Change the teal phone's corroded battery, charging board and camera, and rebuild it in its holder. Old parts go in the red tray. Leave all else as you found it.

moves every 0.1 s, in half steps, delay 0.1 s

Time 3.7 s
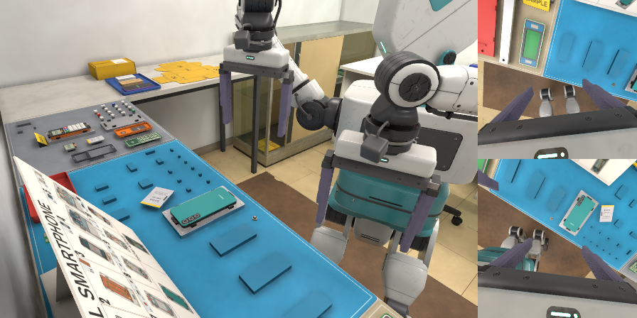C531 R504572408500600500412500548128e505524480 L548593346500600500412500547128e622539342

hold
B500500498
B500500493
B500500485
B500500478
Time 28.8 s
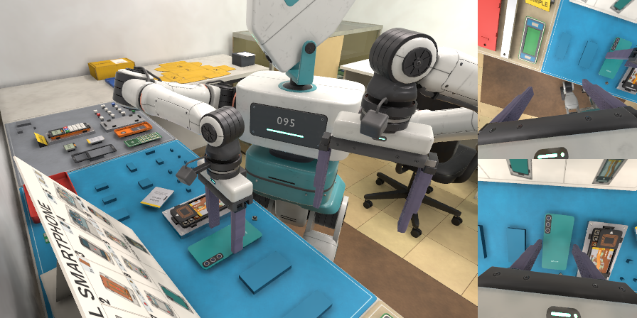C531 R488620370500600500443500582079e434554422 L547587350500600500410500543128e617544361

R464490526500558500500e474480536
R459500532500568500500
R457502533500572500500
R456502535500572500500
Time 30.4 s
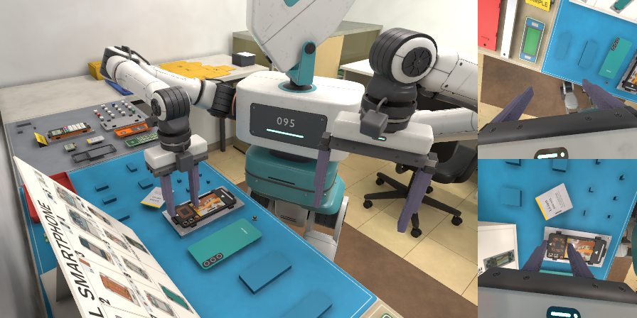C531 R462619391500600500580500561052e416548451 L547587350500600500410500543128e617544361

R501512501500498500500
R501522501
R500516500
hold
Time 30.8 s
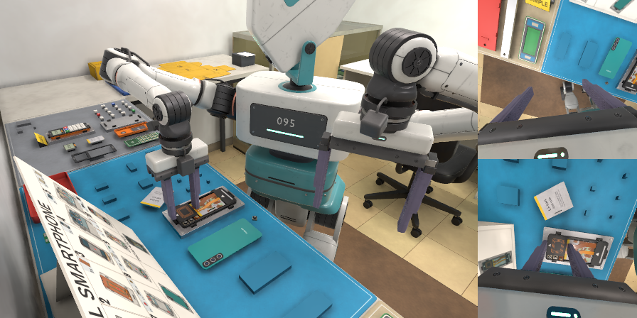C531 R462621391500600500579500561052e416549450 L547587350500600500410500543128e617544361

R500502500500500500487
hold
hold
hold
hold
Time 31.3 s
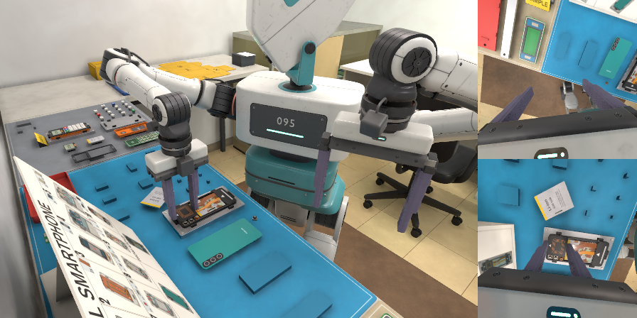C531 R462621391500600500579500561047e416549450 L547587350500600500410500543128e617544361

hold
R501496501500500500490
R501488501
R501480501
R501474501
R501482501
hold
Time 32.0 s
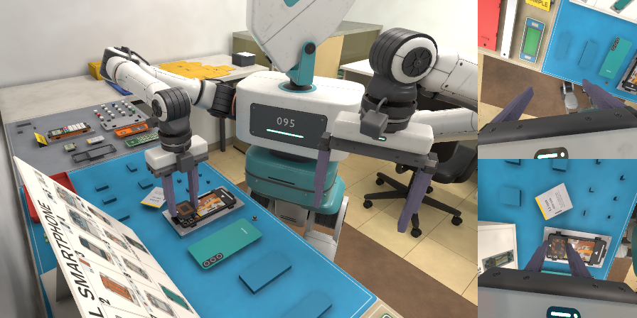C531 R462618391500600500579500561047e416548451 L547586350500600500410500543128e617544361

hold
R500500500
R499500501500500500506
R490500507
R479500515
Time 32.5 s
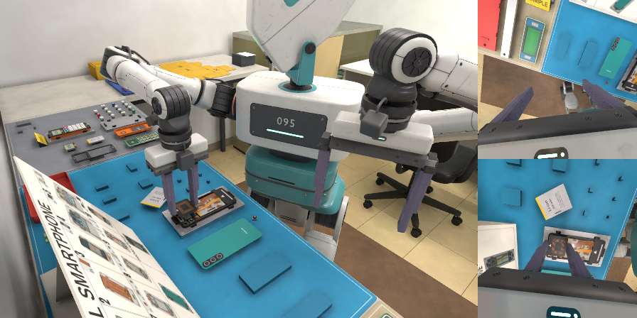C531 R462618391500600500579500561047e416548451 L547587350500600500410500543128e617544361

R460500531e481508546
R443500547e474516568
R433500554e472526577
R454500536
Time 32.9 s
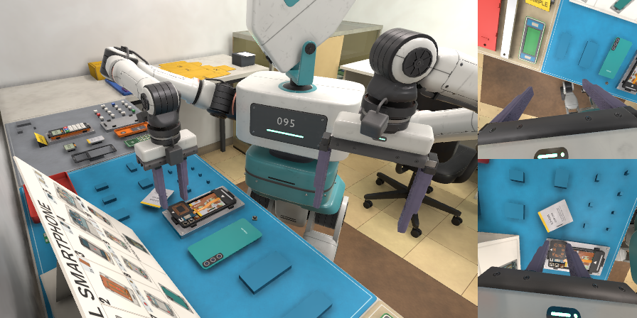C531 R453618398500600499579500561043e412550461 L547587350500600500410500543128e617544361

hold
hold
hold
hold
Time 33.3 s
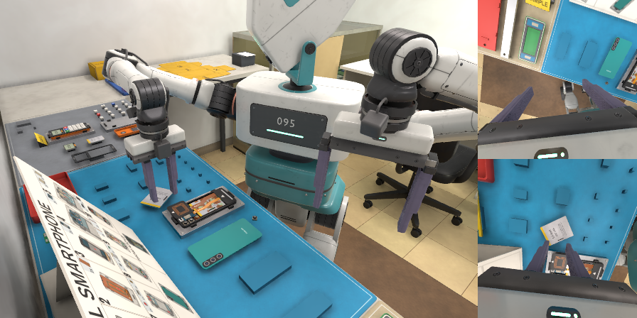C531 R448618402500600500579500561043e410553467 L547587350500600500410500543128e617544361

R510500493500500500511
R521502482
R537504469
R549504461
